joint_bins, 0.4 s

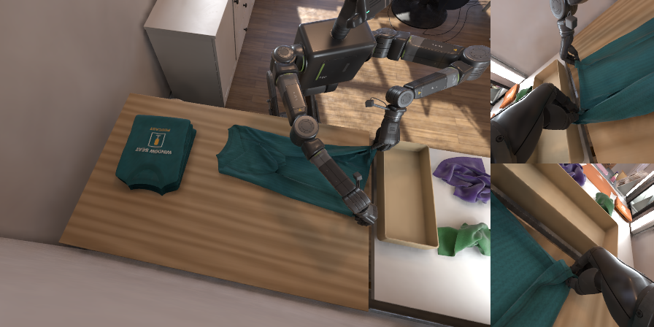R joints 92 5 -88 27 110 -65 -51, 679 -51 27, -5 -10 -99, 38 92 -11, 0, tips 14 41 125, 21 54 126, 1 50 127, -12 46 122, -28 49 109. L joints 115 44 -103 129 62 -68 76, 441 93 116, 2 -1 -100, -95 30 -2, 0, tips 15 -44 124, 23 -53 127, 2 -47 125, -13 -47 121, -27 -49 109. Torso joints 209. Base. Camera 805 -544 1070, -39 8 -92, 22 97 -1

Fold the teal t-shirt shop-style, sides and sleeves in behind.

128 128 128 128 128 128 128 1 128 128 128 128 128 128 128 128 128 128 128 128 128 128 128 125 112 130 109 124 119 141 0 128 128 128 128 128 128 128 128 128 128 128 128 128 128 128 128 128 128 128
